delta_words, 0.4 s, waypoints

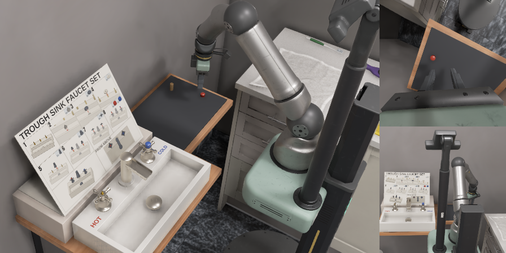R 130 1274 1592, -2 100 0, -2 0 -100, 39. Camera 1382, 5 69 72, 100 -7 0

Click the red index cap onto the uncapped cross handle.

R right 16 down 36 away 34 tipright 1
